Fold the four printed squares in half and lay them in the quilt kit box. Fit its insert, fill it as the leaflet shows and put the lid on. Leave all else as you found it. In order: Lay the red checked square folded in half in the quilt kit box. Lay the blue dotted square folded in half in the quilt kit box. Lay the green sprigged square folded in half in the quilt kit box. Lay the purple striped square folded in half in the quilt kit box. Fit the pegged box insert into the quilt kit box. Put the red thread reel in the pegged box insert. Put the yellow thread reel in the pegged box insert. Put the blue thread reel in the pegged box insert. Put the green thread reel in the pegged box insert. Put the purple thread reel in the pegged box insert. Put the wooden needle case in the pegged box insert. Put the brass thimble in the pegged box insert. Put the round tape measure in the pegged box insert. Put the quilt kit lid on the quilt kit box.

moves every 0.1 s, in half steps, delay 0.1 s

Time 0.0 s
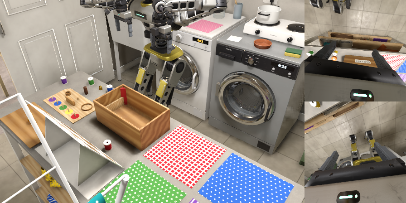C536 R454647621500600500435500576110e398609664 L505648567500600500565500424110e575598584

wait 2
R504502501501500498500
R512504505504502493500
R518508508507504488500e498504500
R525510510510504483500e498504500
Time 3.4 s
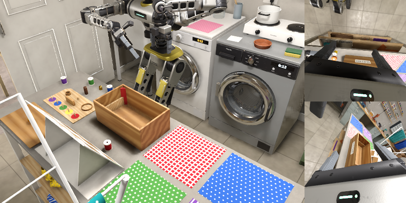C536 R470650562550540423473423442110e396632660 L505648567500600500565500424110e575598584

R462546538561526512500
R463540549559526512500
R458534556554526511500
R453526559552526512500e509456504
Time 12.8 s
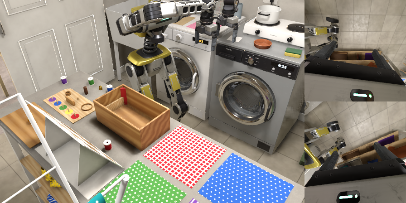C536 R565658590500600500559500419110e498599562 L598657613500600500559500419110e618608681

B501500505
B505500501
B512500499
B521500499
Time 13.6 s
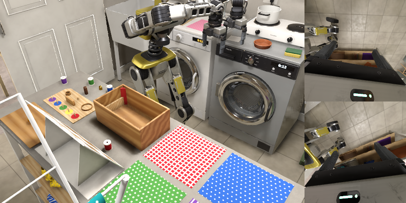C536 R575657577500600500560500420110e507599551 L607657601500600500560500420110e626608673

B557500500
B561500500
B565500500
B567500500
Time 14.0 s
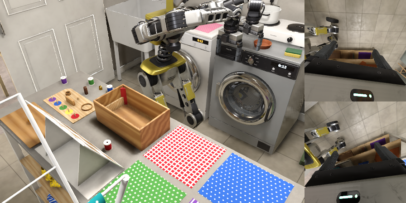C536 R591657556500600500560500420110e522599531 L623657580500600500560500420110e641608652

B568500500
B568500499
B566500499
B564500500
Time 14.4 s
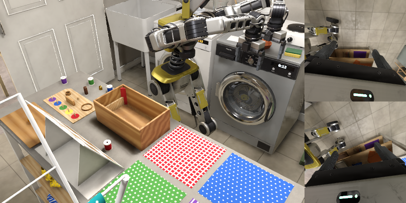C536 R609658532500600500559500420110e540599507 L641658556500600500560500420110e659608628

L498500500 B561500500
B556500500
B550500500
B543500500
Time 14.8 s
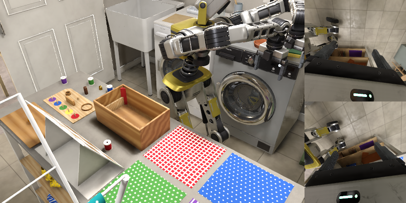C536 R625658510500600501559501420110e556599485 L657658534500600500560500420110e675608606

B536500500
B529500500
B520500499
B511500499
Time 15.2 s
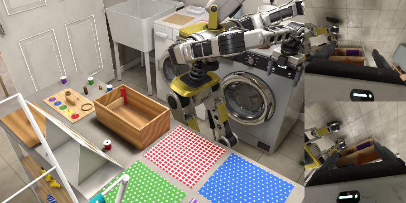C536 R634658498500600501559501420110e566599471 L666658522500600500560500420110e685608592

B504500498
B501500492
B501500482
B503500470
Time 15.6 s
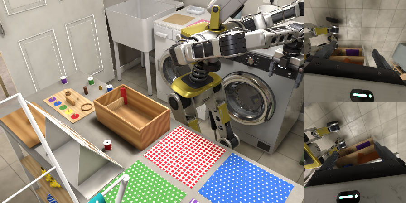C536 R633657496500600500558500419110e567599469 L666658519500600500558500419110e687608589

L500500498 B505500460
B506499450
R500500498 L500500498 B506499442
B507500436
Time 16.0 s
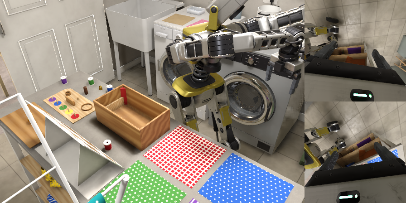C536 R625658485500600500547500411110e557599468 L660658504500600500547500412110e690608572

L498500500500502500500 B507500431
L500500500 B508500426
R498500500 B508499423
L500500498 B508499423
